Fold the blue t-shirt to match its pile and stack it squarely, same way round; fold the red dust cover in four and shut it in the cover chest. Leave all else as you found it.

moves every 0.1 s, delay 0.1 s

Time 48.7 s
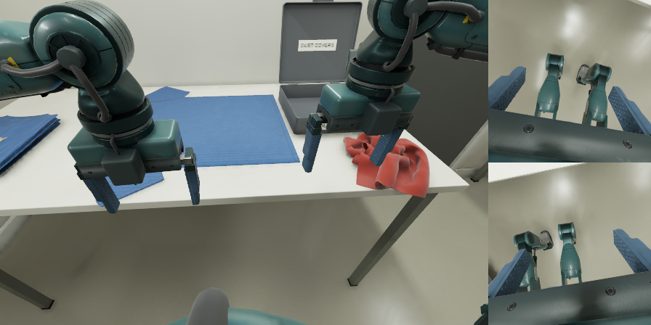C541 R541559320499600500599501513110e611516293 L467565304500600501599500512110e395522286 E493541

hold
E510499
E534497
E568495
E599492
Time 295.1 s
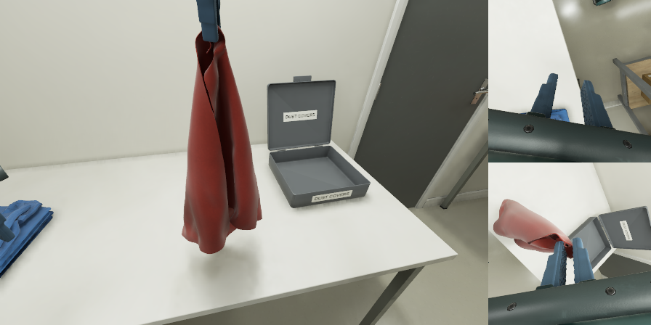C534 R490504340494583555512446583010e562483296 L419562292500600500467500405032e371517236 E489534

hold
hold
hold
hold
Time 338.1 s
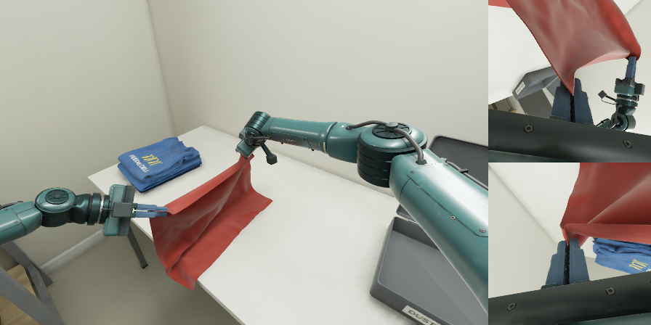C534 R505599419489572568435546440003e556546323 L450604350579547539503432574002e379559262 E489534

R495508504502500500500 L495508504
R496505503 L496506503500500501500
R498504502501500500500 L497504501
L499502500
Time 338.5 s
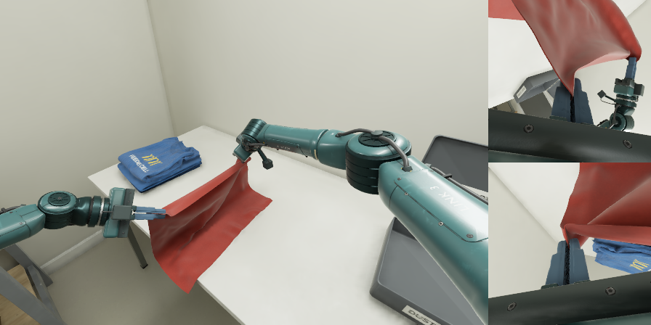C534 R503602420489571569434547441003e553548323 L448607352579547539504432573002e379560263 E489534

hold
R500500500
hold
hold
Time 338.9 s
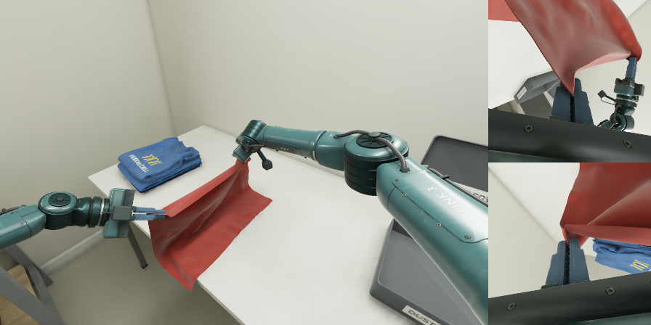C534 R502603420488571570434547441003e553549323 L448608352579547539504432573002e380561263 E489534

hold
hold
hold
hold
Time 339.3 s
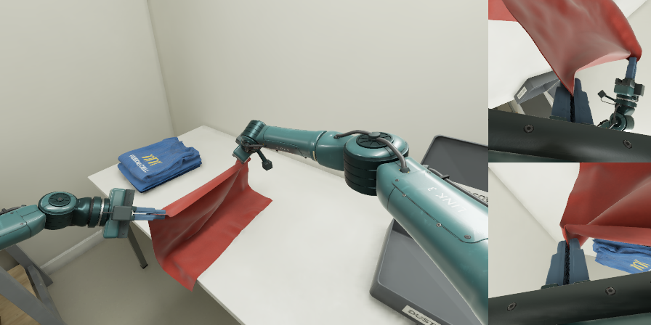C534 R502603420488571570434547441003e553549323 L448608352579547539504432573002e380561263 E489534

hold
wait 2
R499501501501500500500 L498502501
R498503503502500501500 L497503502
R497507504502500501500 L495505502501501500500
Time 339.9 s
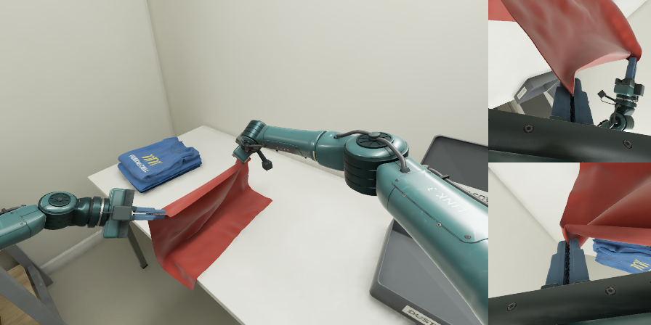C534 R502603420488570570434548442003e553549323 L448608352579547539504432573002e380561263 E489534

R496509504503499501500 L493507503502501499500e503513497
R495511505504499502500 L492509503502500499500e504517498
R495512506504499503500 L491511503502501499500
R495514506505499503500 L491512504503501499500
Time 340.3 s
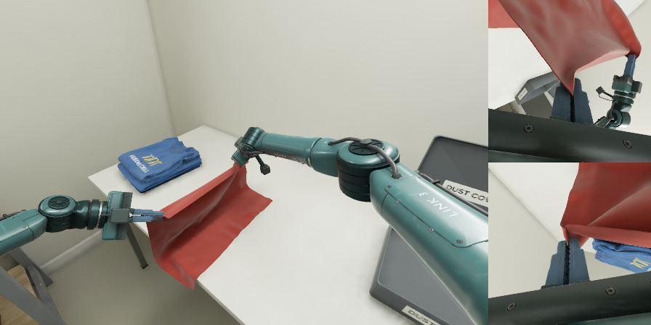C534 R500607422486567573434548443003e550552323 L445611353580546540504430572002e381566262 E489534

R496514505506499503500 L492512503503501499500
R497515504506499503500 L493512502503501499500e506516497
R497514504505499503500 L494513502504500499500
R499514503505500503500 L495514501503501499500
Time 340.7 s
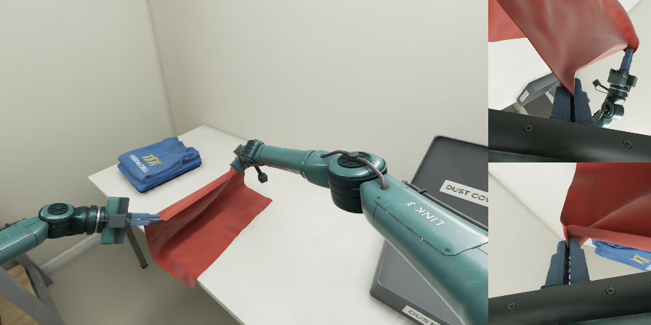C534 R498613424481560578432549445004e548558321 L442616355581542540504427568002e383572262 E489534

R500514502505500503500 L496513500503501499500
R501515501504499502500 L499513499504501500500e507515497
R502514501503500501500 L500513498505501500500
R503514499 L501514497506502500500
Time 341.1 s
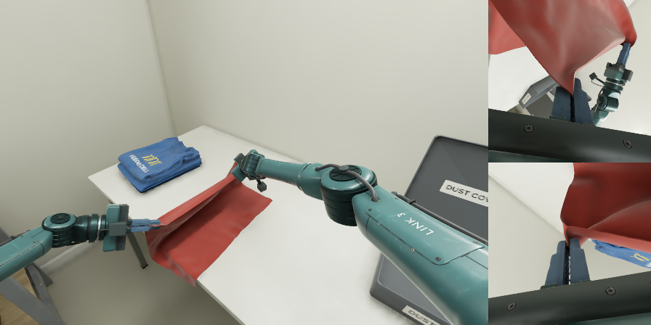C534 R498619425478554581431550448004e545563320 L440622355582538542504423564002e387578261 E489534

R505514498499500500500 L502514497506502500500
R507513497 L504514496506502500500
R507513496499500499500 L506514495507503500500
R507513496499501499500 L506513494507503500500e510516495
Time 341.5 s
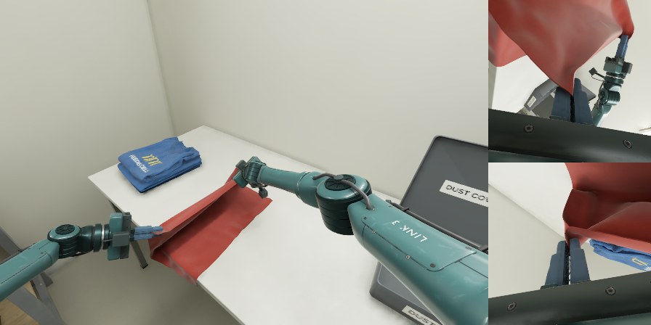C534 R499625424477554581431549447004e545567319 L441628354584534543505418557002e390584260 E489534

R507512496498501499500 L505512495506502500500e509515495
R508512496497500499500 L506512494505502500500
R508512495496500499500 L506512495505501500500
R508511495495501498500 L507511494505501500500
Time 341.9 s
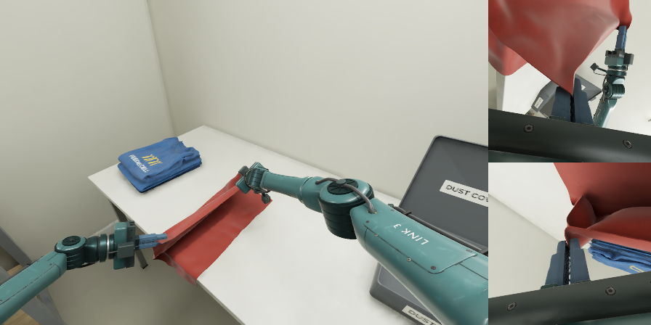C534 R502631422478557579431548446004e546569318 L444634352585530542507413548002e394590259 E489534

R508511494495500498500 L507510494505501500500
R508510494495500498500 L507510493505501500500
R510510494495500498500 L508510493505502500500
R509509493495500498500 L508509493505501500500
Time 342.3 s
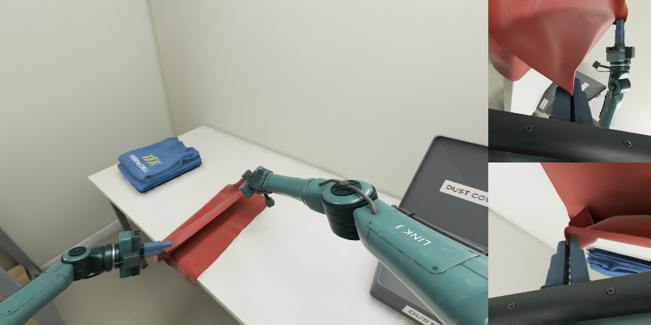C534 R505636420480563575432546443004e548569318 L447639349586527543507409542002e396594257 E489534

R508508493495500499500 L508508493504501500500
R507506494496500499500 L507506494504501500500
R507505496497500499500 L505505495503501500500
R504504497498500499500 L504504496502501500500
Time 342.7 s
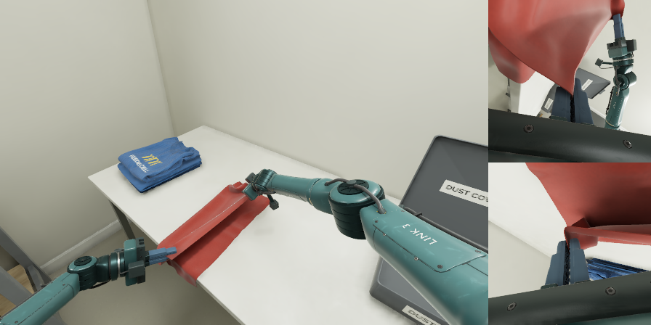C534 R508639417481569570433543440004e551569318 L451642347587524544508407535002e399597255 E489534

R503503498498500499500 L502503498
L501502499
R501500500
hold
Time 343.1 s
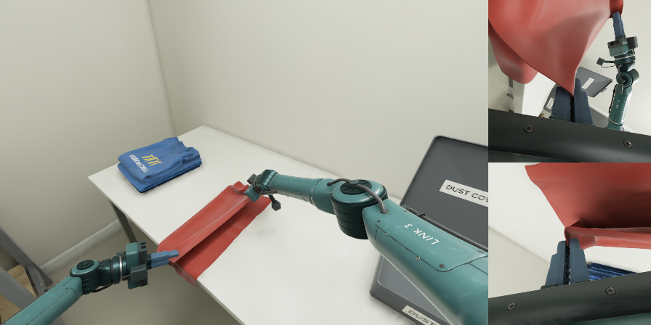C534 R510640416481571568433542438003e552569318 L452644346587523543508406534002e400598255 E489534

hold
hold
R501501500 L500500498501500500500
R502502499 L502500497502500500500
R504503497501501499500 L503501496502500500500
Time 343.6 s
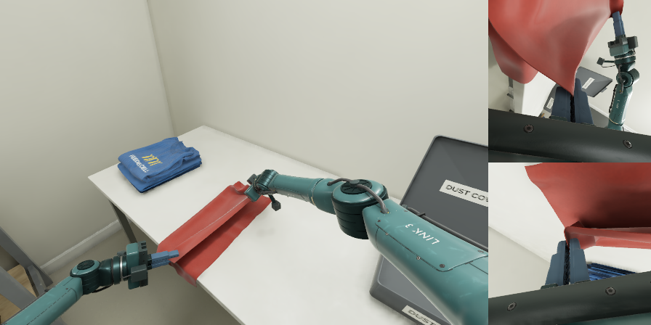C534 R510640416481571568433542439004e552569318 L452644345587523543508406533002e400598254 E489534

R505504497 L504502495503500500500
R504505497501501498500 L505502494504501500500
R504506497 L505503493504501500500
R504506497500501498500 L505504493504501500500
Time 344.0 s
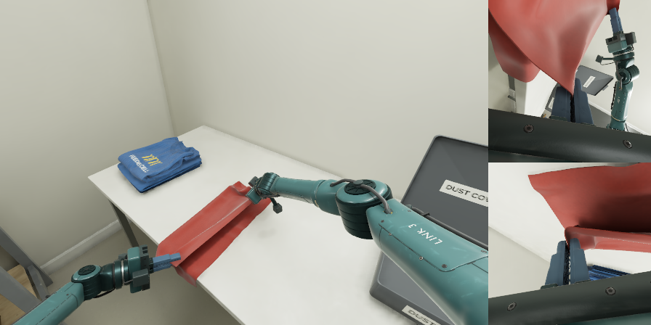C534 R511642414483570569433544440004e554570318 L454644343587521544508405529002e400599252 E489534

R504506497500501498500 L505504494504500499500
R504506498 L505504494503500499500
R504507498500501499500 L504505494503501500500e507507494
R503507498500501498500 L504505494504501500500e507507495
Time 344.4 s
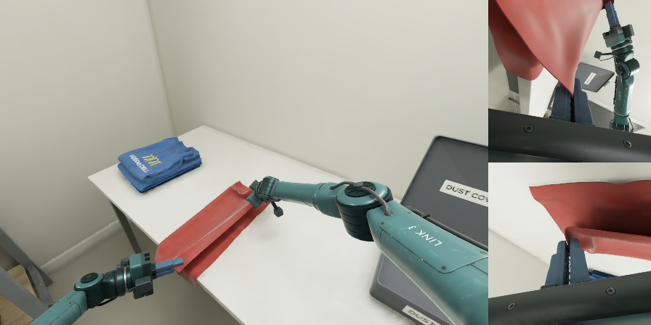C534 R513645413486571569434545440004e555571318 L456646341588518545508403523002e402602250 E489534

R502507498 L503506495504500500500
R503507498 L503506495504501500500
R503508498500501499500 L503506495503501500500
R502508498500501498500 L503507496503501500500
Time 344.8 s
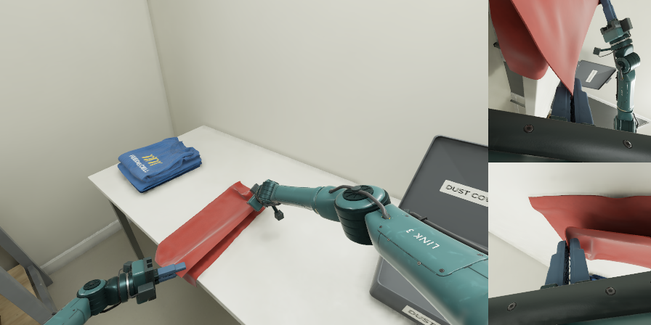C534 R514648412487571569434546441004e554572317 L458649339588515545508402518002e405604248 E489534

R501507498 L502508496504500501500
R502507499 L502507496503500501500
R502507499500500499500 L502507496503501500500
R501506499 L501506497
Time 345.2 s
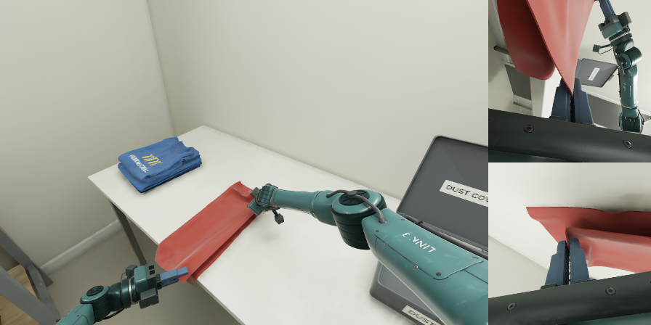C534 R515652411489571569434547441004e553574316 L460652337588514545509401513002e407606248 E489534

R500504500 L500504499501500500500
hold
hold
L499500499
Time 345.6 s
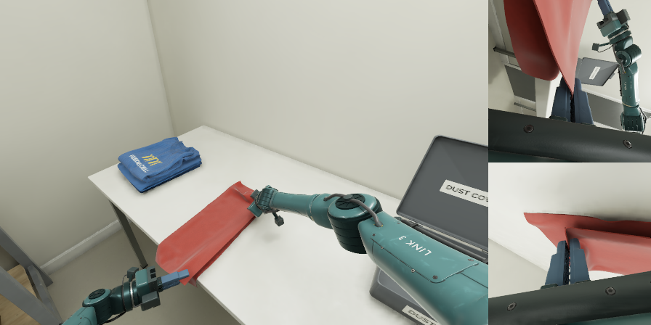C534 R515653410489572569434547441004e551575316 L460654337588513545509401511002e409607248 E489534

hold
R500500500500500499536 L499500499501501500524
hold
R499499500500500500500 L500499500500500500500
L500500501
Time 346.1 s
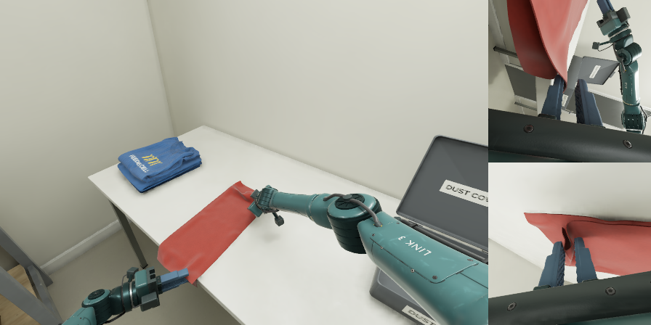C534 R515653410490572569435548441019e551575316 L460654336589512545509401510021e409607248 E489534

hold
hold
hold
hold
R500498500
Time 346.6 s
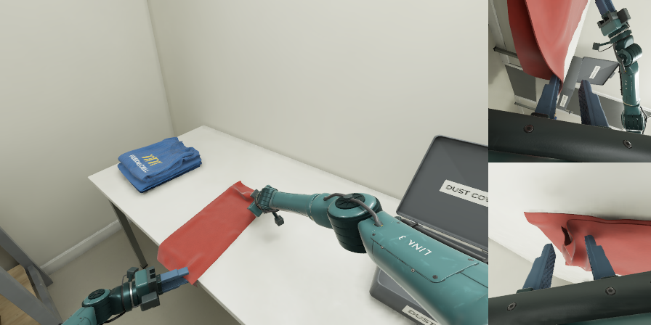C534 R515653410490572569435547441040e551575316 L460654337589512545509401510026e409607248 E489534

R500497500 L500500499
R500495501 L499500499
R500493499e506490505 L496500498
R500490497 L494499496
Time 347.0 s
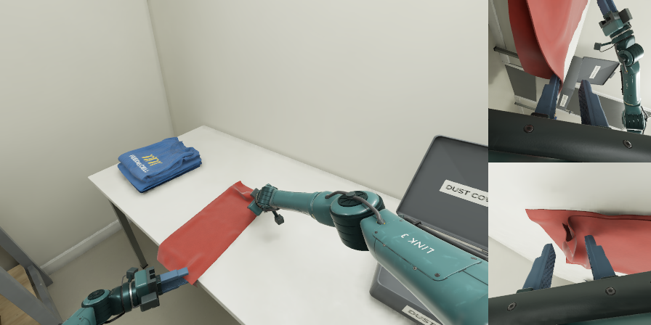C534 R515651410490572569435547441040e552574316 L459654336589512545509401510026e409607248 E489534

R502487495 L490499494
R502484493 L487499493
R502481491 L484500492
R501481489 L483499491
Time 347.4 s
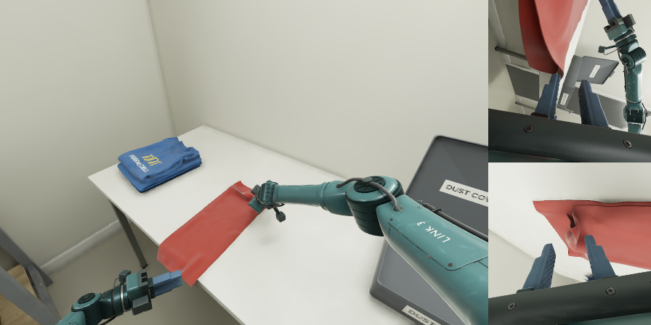C534 R515645408490572569435547441040e559568319 L455653334588512545509401510026e406606246 E489534

R501481489 L483498492
R500481490501500500500 L483498493500498500500
R499482490 L483496493501494500500
R499484489 L482493493503491499500
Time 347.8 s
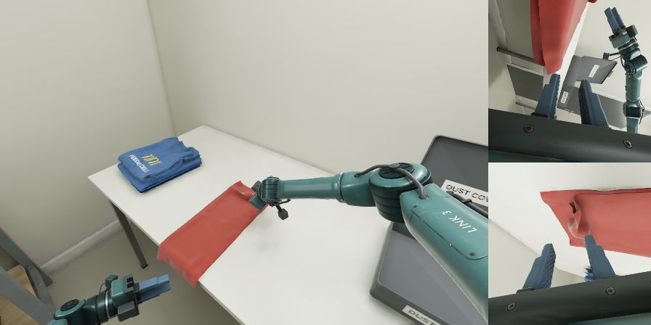C534 R516637403490571569435548441040e568562320 L447652330587513547509401510026e403605242 E489534

R498484489 L481489494504489499500e496503470
R498485489 L481487494503488499500e498503468
R498485488 L481484494503488499500e499502468
R496485488 L482482495503489499500e499501470
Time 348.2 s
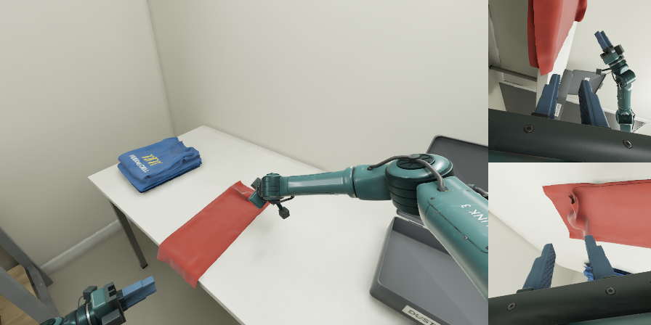C534 R515630398490572569435548441040e573557320 L438647327578509561506400507026e400606229 E489534

R496485487 L483482495503489499500e502501471
R495484486 L485481495503488499500e506502472
R495485486 L488482495504488499500
R494485486 L491483496504488499500
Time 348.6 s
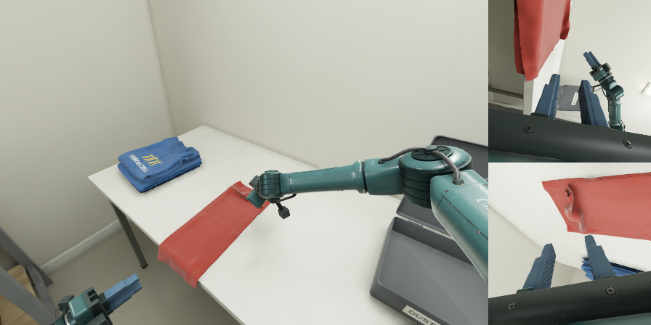C534 R513624391490572569435548441040e577553320 L431639325566505575504400503026e401606216 E489534

R494486485 L493483497503489499500e512504477
R493485484e502489501 L493483496503489499500e517506478
R493485483 L493482496504488499500
R492486482 L493481496504488499500
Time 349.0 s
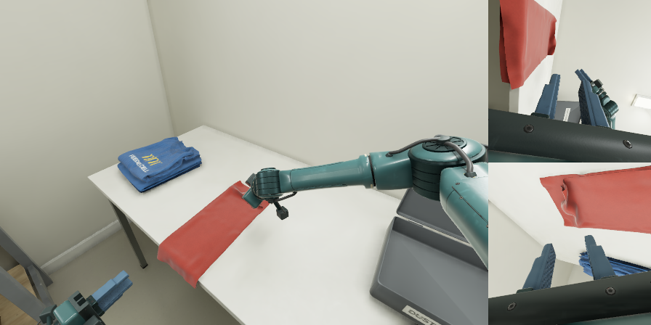C534 R510617384490572569435548441040e579549320 L428631323552501585503400499026e406607206 E489534

R492486482 L494481497503488499500
R491486483 L495482497503489499500
R491487483 L496482498503490499500
R492489484 L496484498503490499500
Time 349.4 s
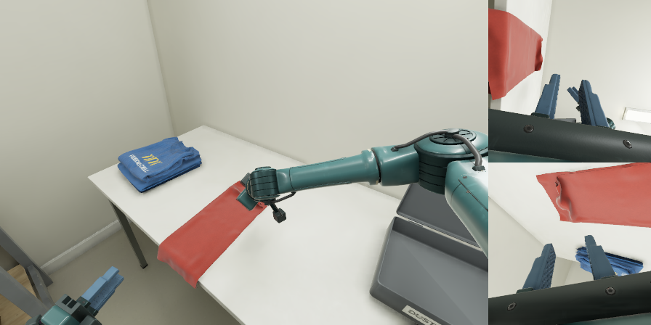C534 R506611377490572569435548441040e579546320 L425623321537496593502400495026e412608198 E489534

R493491487 L498487499502492499500
R494492490 L499489499502494499500
R495494493 L499492500502495500500
R497496494 L500494500501497500500
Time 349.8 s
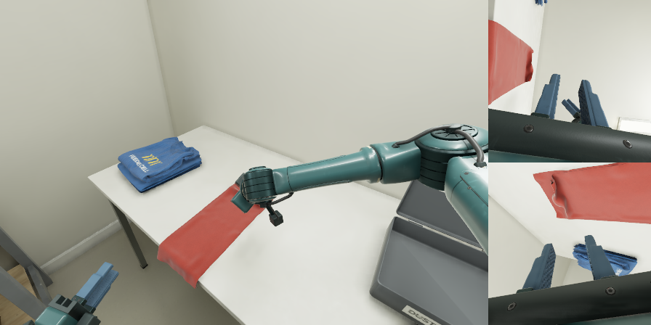C534 R503607371490572569435548441040e579544320 L424618320526492596502400492026e418609194 E489534

hold
L500499500
hold
hold
L500500500500499500500
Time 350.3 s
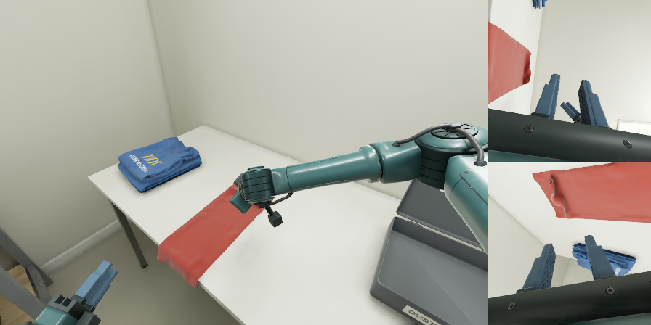C534 R503606370490572569435548441040e578543320 L424617320525492597502400491026e419609193 E489534

B500502498
L500500500500500500500 B500505495
B500508493
B500510491
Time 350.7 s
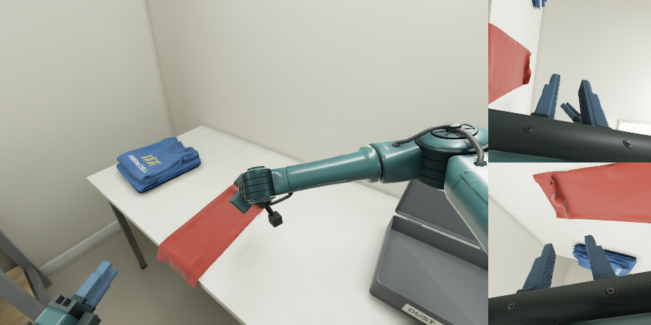C534 R503606370490572569435548441040e578544320 L424617320524492597502400491026e420610193 E489534

B500512489
B500515487
B500517485
B500519483
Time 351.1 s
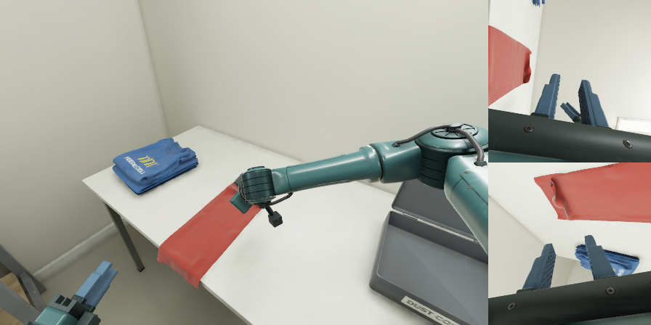C534 R503606370490572569435548441040e579544321 L424616320524492597502400491026e421610193 E488534

B500521481
B500524479
B500526476
B500527475
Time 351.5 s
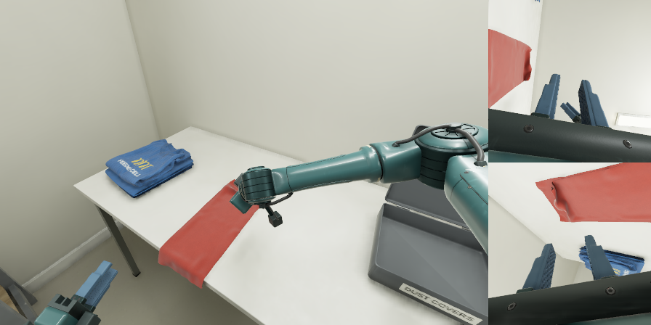C534 R503606370490572569435548441040e579544321 L424616320524492597502400491026e421610193 E489534

B501529474
B501531472
B501533470
B500534470
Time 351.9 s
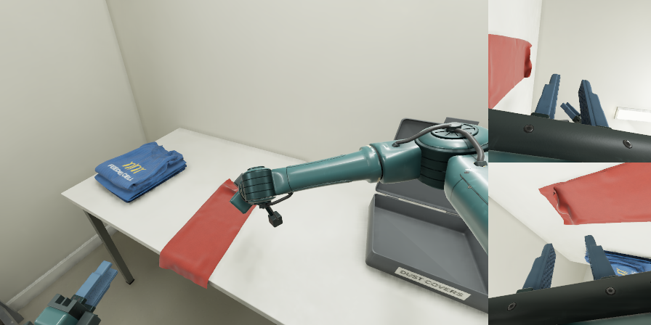C534 R503606370490572569435548441040e579544321 L424617320524492597502400491026e422610192 E489534

B500534469
B501535467
B501537466
B501538466
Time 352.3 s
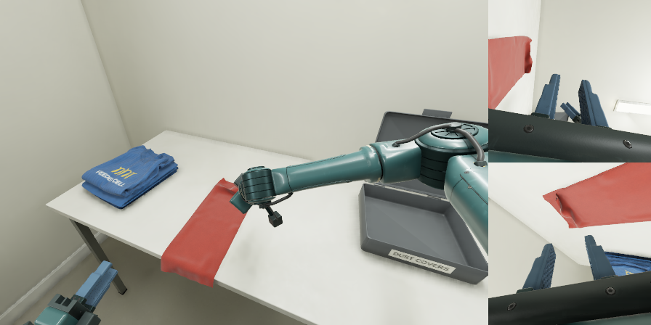C534 R503606370490572569435548441040e579544322 L424616320524492597502400491026e422610193 E489534

B500539466
B500539465
B501539465
B501539464
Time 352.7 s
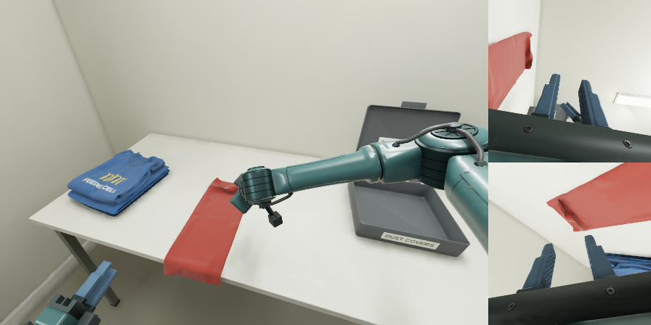C534 R503606370490572569435548441040e579544322 L424616320524492597502400491026e422610193 E489534

B501539464
B501540464
B501539465
L500500500 B501539465
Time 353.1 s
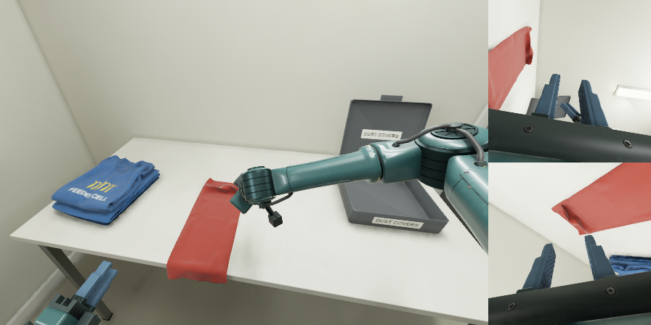C534 R503606370490572569435548441040e579544322 L424616320524492597502400491026e422610193 E489534

B501538466
B500537466
B500536467
B501535468
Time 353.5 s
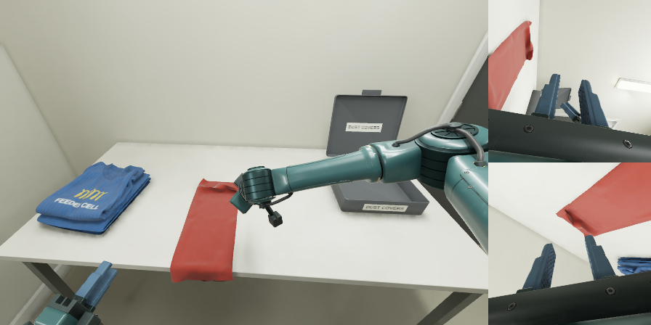C534 R503606370490572569435548441040e579544320 L424616320524492597502400491026e420609193 E489534

B501535469
B501534470
B500532471
B500529473
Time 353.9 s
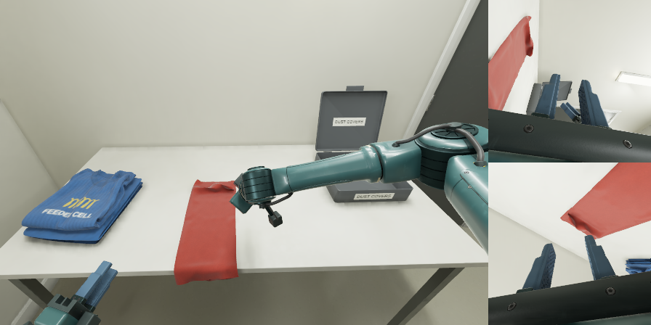C534 R503606370490572569435548441040e579544321 L424617320524492597502400491026e422609193 E489534

B500528474
B500527476
R499500500 B500524478
B500522480
